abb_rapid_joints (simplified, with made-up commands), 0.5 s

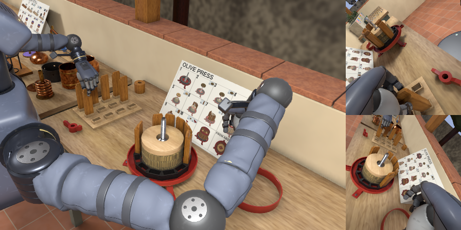R joints 97 62 -76 84 117 -84 -44, 540 -310 322, 0 0 -100, 34 94 0, 49, tips 15 3 125, 15 90 125, 6 44 75, -10 40 66, -22 39 60. L joints 90 86 -98 92 127 -76 -85, 414 437 139, 0 0 -100, -11 99 0, 8, tips 15 -29 124, 16 -60 125, 6 -44 73, -10 -40 66, -21 -39 59. Torso joints 623. Base. Camera 4 -737 833, 50 66 -56, 81 -58 4
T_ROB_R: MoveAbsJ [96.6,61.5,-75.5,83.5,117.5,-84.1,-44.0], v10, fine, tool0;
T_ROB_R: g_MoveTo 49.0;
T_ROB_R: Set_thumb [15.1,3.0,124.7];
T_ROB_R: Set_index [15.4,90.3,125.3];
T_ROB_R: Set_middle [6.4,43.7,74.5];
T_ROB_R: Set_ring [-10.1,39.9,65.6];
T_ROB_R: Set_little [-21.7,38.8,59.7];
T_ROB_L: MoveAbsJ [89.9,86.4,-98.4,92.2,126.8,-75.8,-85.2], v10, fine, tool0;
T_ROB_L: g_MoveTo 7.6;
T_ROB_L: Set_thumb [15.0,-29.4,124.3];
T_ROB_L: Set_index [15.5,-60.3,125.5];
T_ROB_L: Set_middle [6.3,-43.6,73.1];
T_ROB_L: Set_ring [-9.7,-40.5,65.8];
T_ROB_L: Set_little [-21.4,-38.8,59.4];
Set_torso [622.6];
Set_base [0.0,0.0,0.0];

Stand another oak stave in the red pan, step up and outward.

T_ROB_R: MoveAbsJ [96.6,61.4,-75.5,83.4,117.5,-84.2,-44.0], v10, fine, tool0;
T_ROB_R: Set_thumb [15.5,3.4,124.5];
T_ROB_R: Set_index [15.4,90.1,125.5];
T_ROB_R: Set_middle [6.4,43.7,74.6];
T_ROB_R: Set_ring [-10.2,39.8,65.6];
T_ROB_R: Set_little [-21.1,38.8,59.1];
T_ROB_L: MoveAbsJ [91.8,86.4,-95.8,94.3,126.1,-78.4,-80.7], v60, fine, tool0;
T_ROB_L: g_MoveTo 0.0;
T_ROB_L: Set_thumb [16.0,-40.4,121.3];
T_ROB_L: Set_index [18.1,-47.3,121.7];
T_ROB_L: Set_middle [6.3,-43.9,68.0];
T_ROB_L: Set_ring [-9.6,-40.5,60.6];
T_ROB_L: Set_little [-19.9,-38.8,54.6];
Set_base [-0.1,0.0,0.0];
